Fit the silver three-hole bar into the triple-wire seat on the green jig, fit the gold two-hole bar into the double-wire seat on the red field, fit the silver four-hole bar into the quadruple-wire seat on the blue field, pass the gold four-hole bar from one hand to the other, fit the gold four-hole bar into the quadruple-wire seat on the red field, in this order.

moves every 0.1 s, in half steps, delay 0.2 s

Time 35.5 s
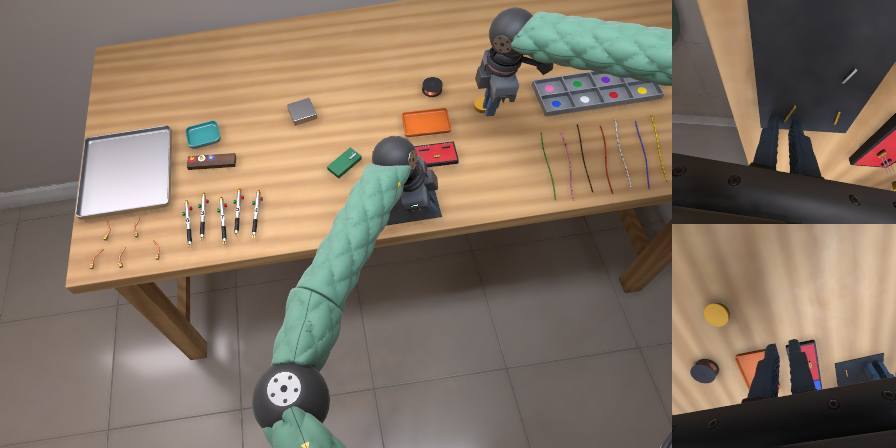C559 R565742462495600500510500400012e661657379 L533770418540591505501494600013e465712296

L500496496500500500497
hold
hold
L501496498500500500497
hold
L500496496500500500497
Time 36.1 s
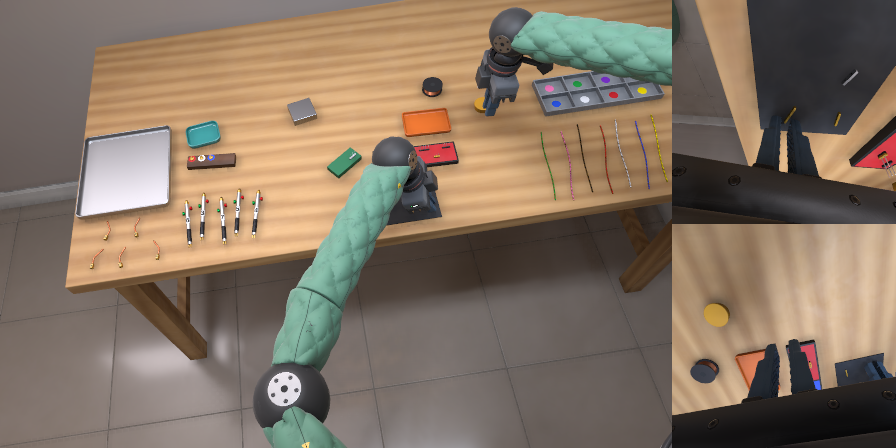C559 R565742462495600500510500400012e661657379 L533771418541591505501494600009e465712296

hold
hold
L501496498500500500506
hold
hold
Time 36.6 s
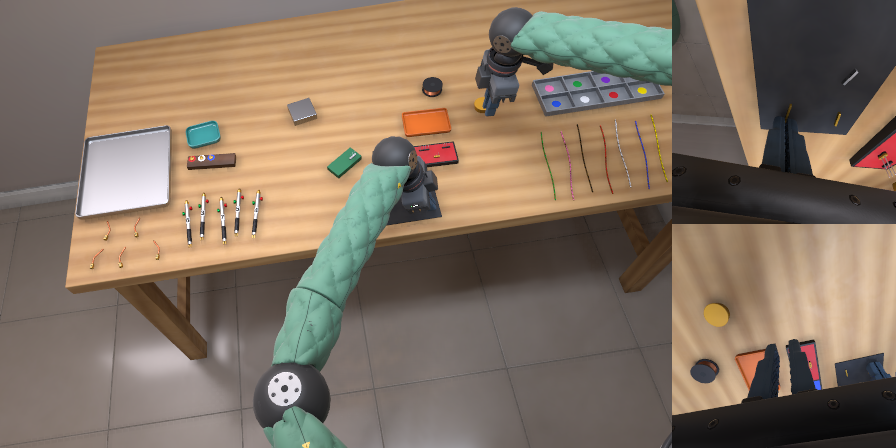C559 R565742462495600500510500400012e661657379 L533770418541591504501495600002e465712296

hold
hold
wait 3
L500494496
hold
hold
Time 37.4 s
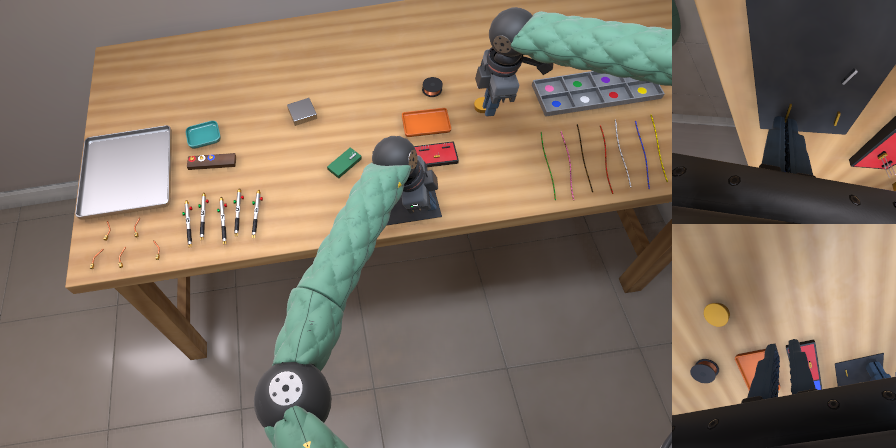C559 R565742462495600500510500400012e661657379 L533770418541591504501495600002e466712296

hold
L502478497
L502458497
L499442497503500499500
L500440500506502499500
L501448503515506498500
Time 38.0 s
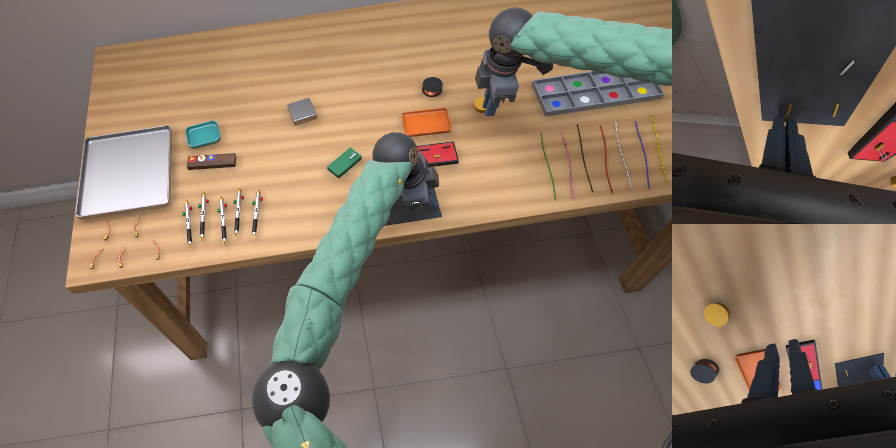C559 R565742462495600500510500400012e661657379 L533766418541591504501495600002e465710296

L502460504524508496500
L501470506530510493500
R497494493499502502500 L502478508536512492500
R483490485494506501500 L503480511543514492500
R468486473487512501500 L504476512549516490500
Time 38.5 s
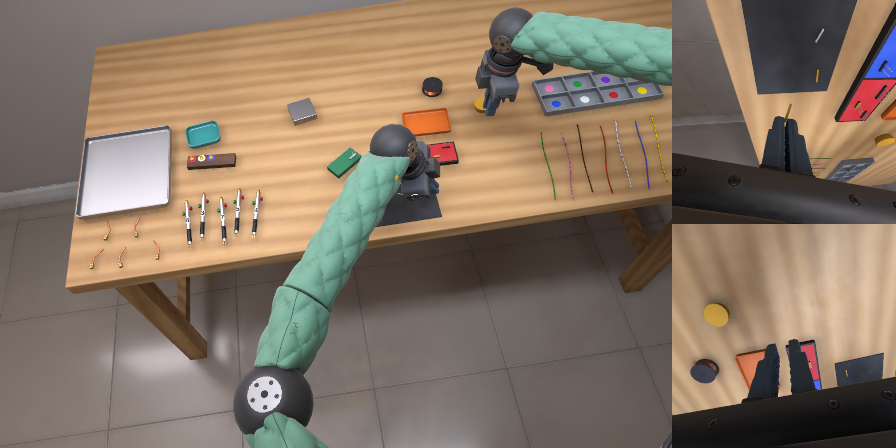C559 R565742462495600500510500400012e661657379 L533754419544588517507478597002e458706293

R447480457479520503500 L504476509550516489500e473566476
R431474448473526505500 L504474509550516489500
R420470440469530504500 L505474508550516489500
R411468435466532505500 L505472508547516489500
R411468435465532507500 L505476508541514491500
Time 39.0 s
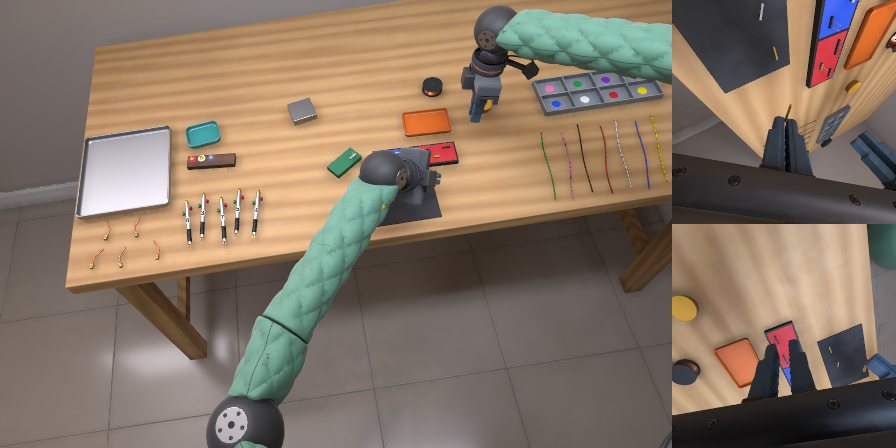C559 R554739454491599486495486401012e654653381 L534749423556570545516438577002e447718284

R414472434465532507500e436496519 L506482506536512492500
R431492440473526505500 L506484501528508494500
R455512448482516503500 L503486499519506496500
R479524461491508504500
R493524474
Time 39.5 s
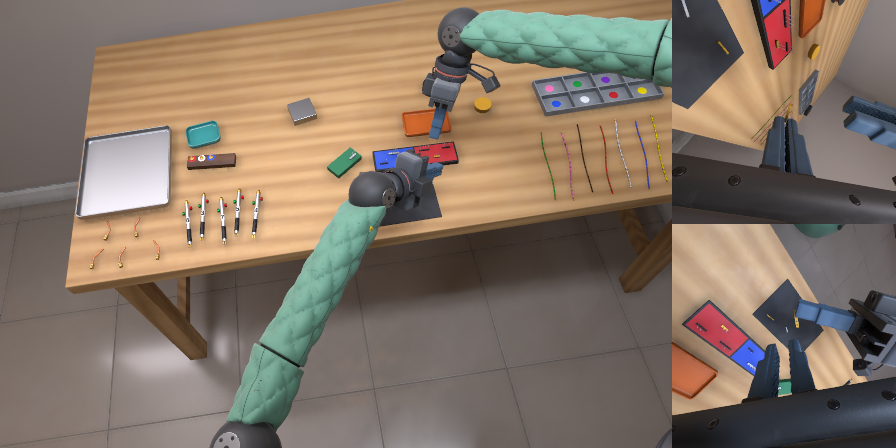C559 R531733437480590462470457415012e641650384 L535744425567546559518414547002e445734279

R500512488
R501502494500500500500
hold
hold
hold
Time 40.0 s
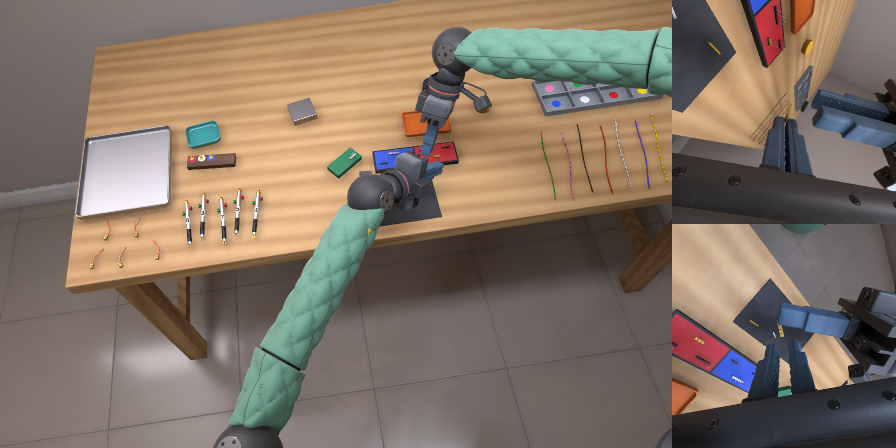C559 R528739432477588458467453418012e641652385 L535743426568543559518412544002e445736279

hold
hold
R504496498 L502494497
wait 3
R501508491
R501518484500502500500
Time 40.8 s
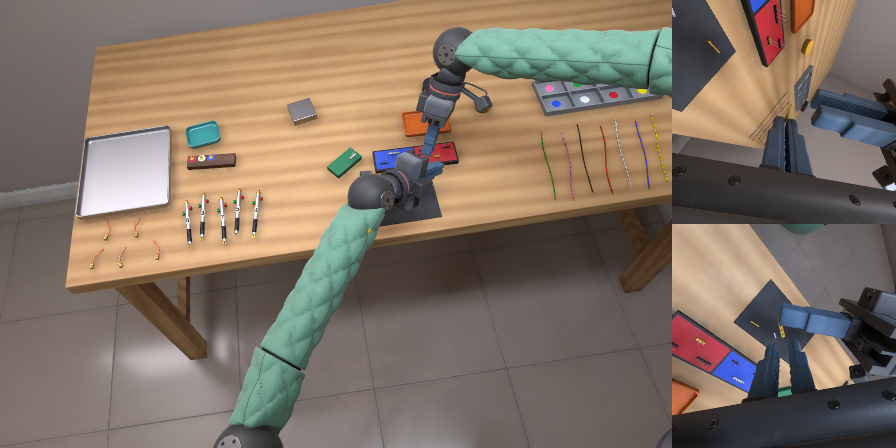C559 R529739432477588458467453418012e642652385 L535743426568543559518412544002e445736279

R499520483
R500514486
R499506490
hold
hold
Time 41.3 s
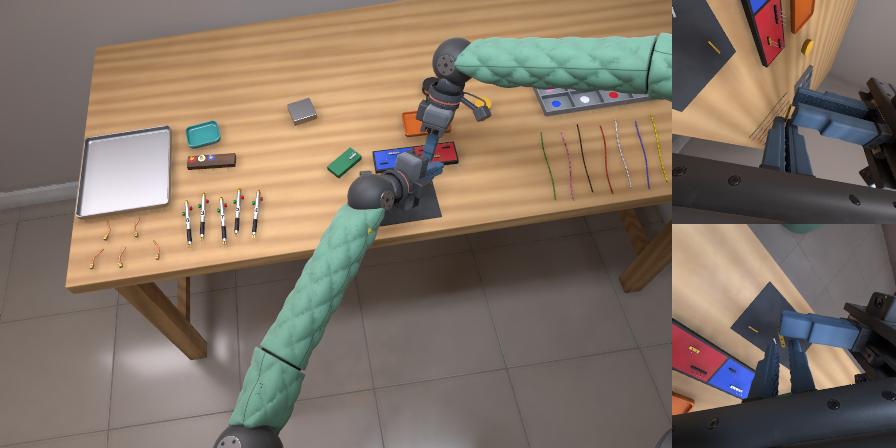C559 R528743429477588459467453418012e642654385 L535743426568543559518412544002e445736279

R501496498500500500497
hold
hold
R500494496500500500497
hold
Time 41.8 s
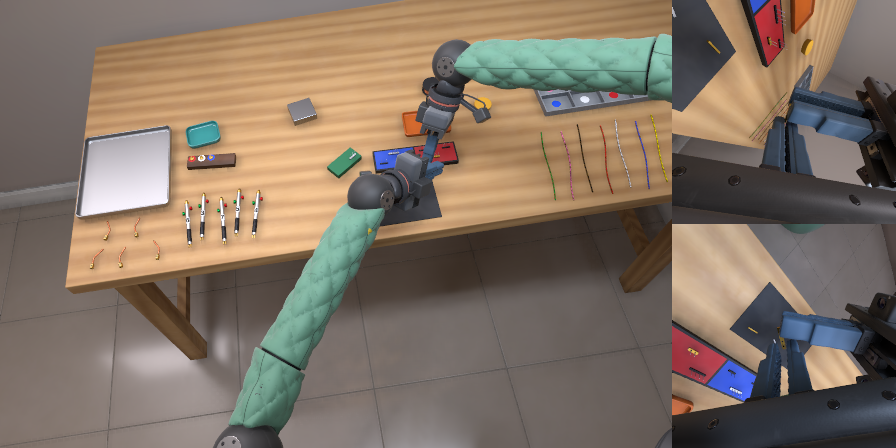C559 R528744429477588458467453418009e642654385 L535743426568543559518412544002e445736279

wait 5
R499496497
hold
hold
L502496497502500501511
hold
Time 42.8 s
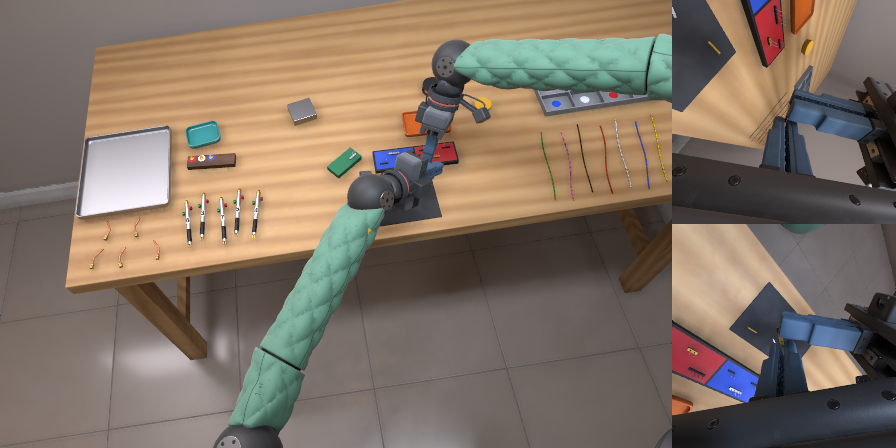C559 R528744429477588458467453418004e642654385 L535743426568543559518412544002e445736279

hold
hold
L498496496
L487488487
L477482476
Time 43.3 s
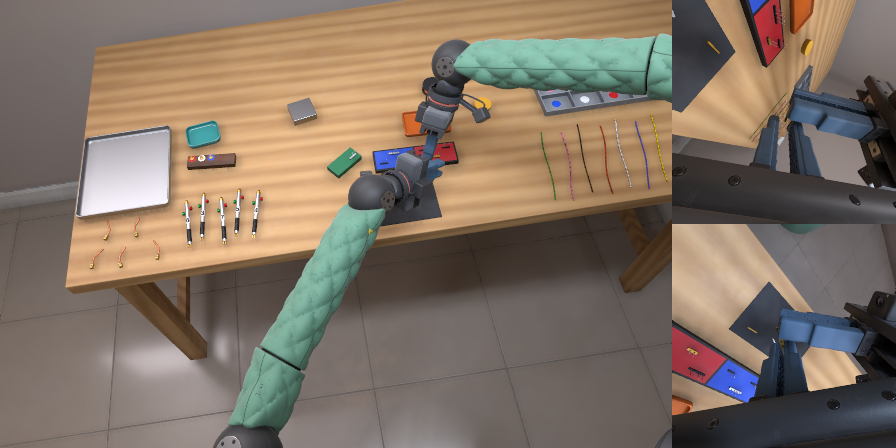C559 R528743429477588458467453418004e642654385 L535743426568543560518412543013e445736279

L464478470
R501496498501500498500 L457478471
R502502508507494497500 L448482474
R501508522513488499500 L443488478500500500526
R499514535520480498500 L430494484496496507500
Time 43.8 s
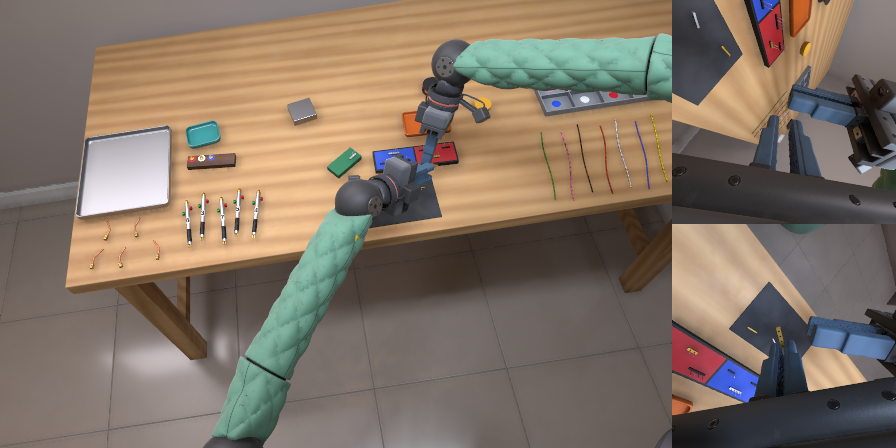C559 R528743429477588458467453418004e642653385 L528740420568543560518412543013e438735274

R499518547527474495500 L427496485491492514500
R499518554531472496500 L429496486487488525500
R501520559534470495500e441494511 L429500486482484533500
R502520560534468495500 L430496487479482537500
R499524558534470495500 L430498484479482537500
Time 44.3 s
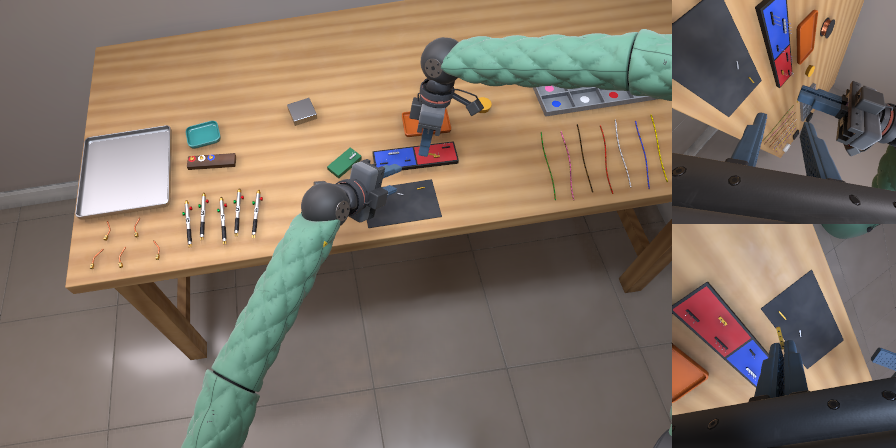C559 R528749440487595473483471406004e634652386 L509739416559553560525417550039e428726267

R499532551528474496500 L429498486479482537500
R499538539523480498500 L427496485479480537500
R501538522514488497500 L427494485478480538500
R500530504506496499500 L428494483479482537500
R499516497 L437494484482484533500
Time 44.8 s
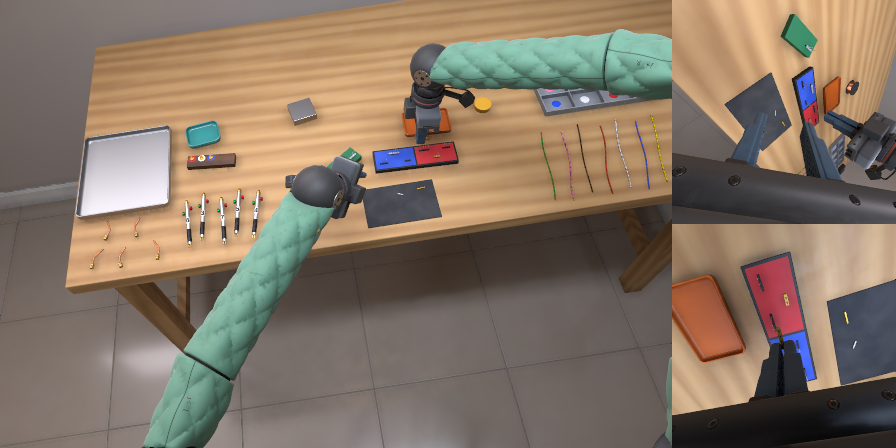C559 R527758456494600497508498400004e626651388 L489739413526579555539439569039e424700266

L447494486485486528500
L462494488489490521500
L475494491493492515500
L485496493
hold
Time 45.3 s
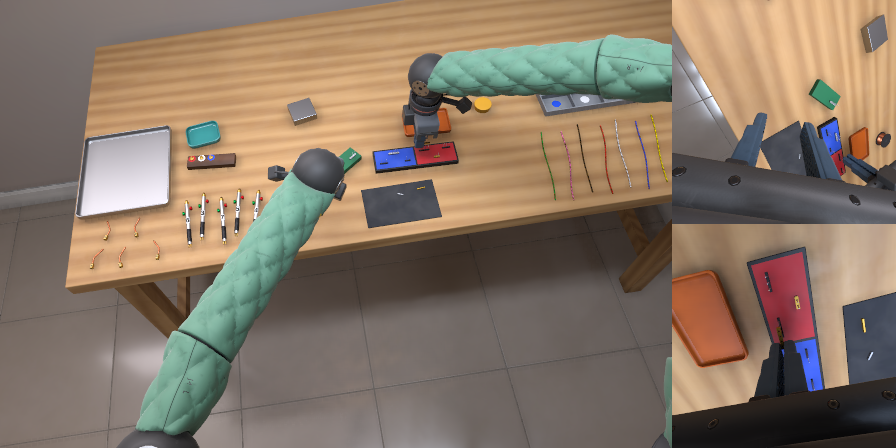C559 R527762457495600499510500400004e624653389 L473739410495590543542463583039e428684268

L499496497499500502500
hold
hold
hold
hold
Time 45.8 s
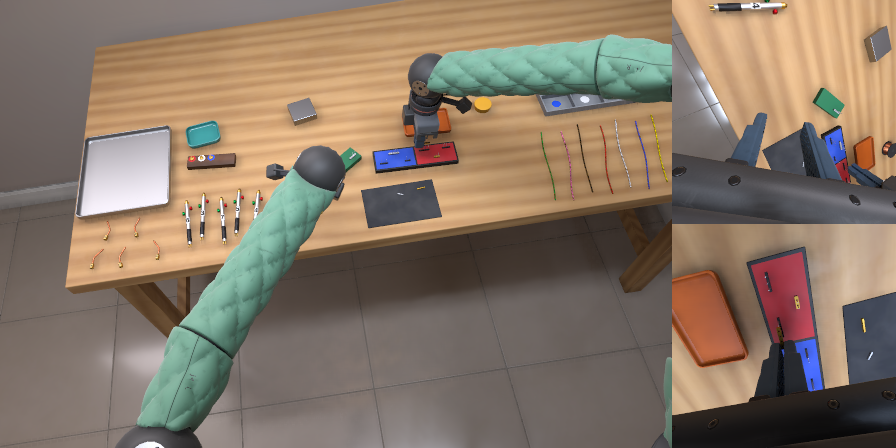C559 R527762457495600499510500400004e624653389 L472739410491591541542466584039e429682269

L498496496
hold
hold
hold
R502504497
R504510498502498501500
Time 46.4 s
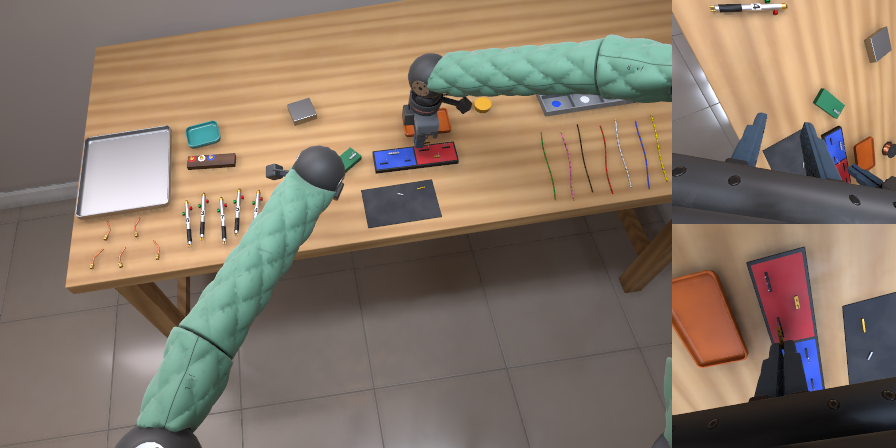C559 R527762457495600499510500400004e624653389 L471739410491591541542466584039e429682269

hold
R501498498
hold
hold
R500498496
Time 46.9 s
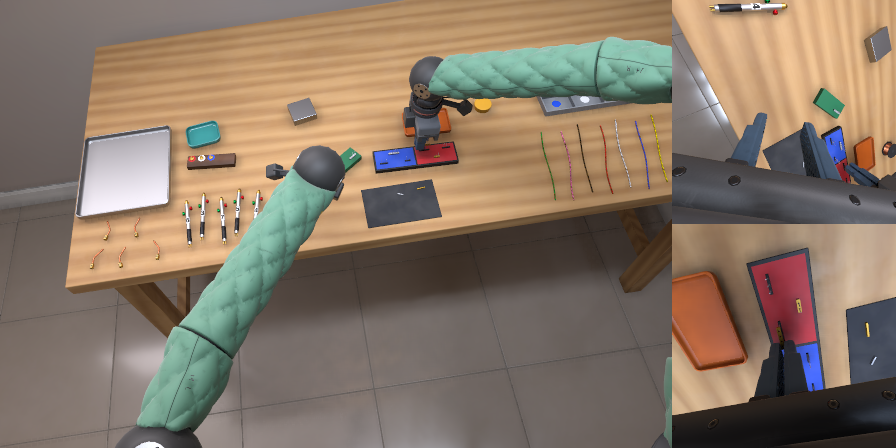C559 R527764457494600500511500401004e625653389 L471739410490591541542466584039e429682269

R500500496
R501500498
R501500498
hold
hold
hold
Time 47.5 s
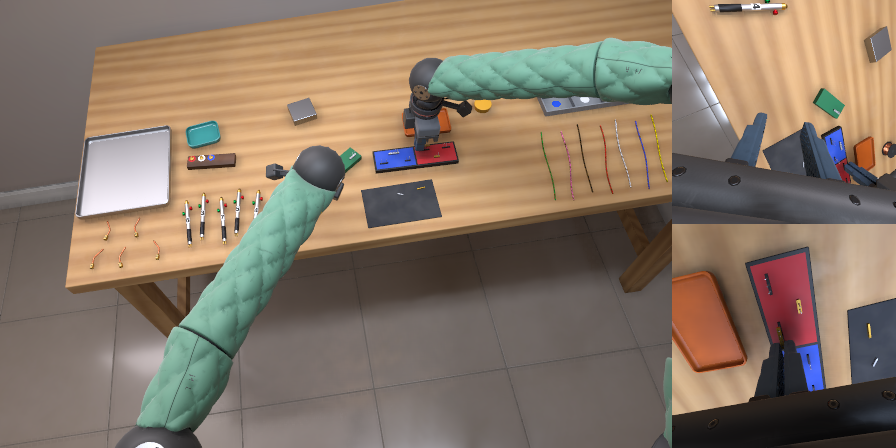C559 R527765457494600500510500401004e624654389 L471739410490591541542466584039e429682269

R500502496
R499508497
R501510498
R501510498
hold
hold
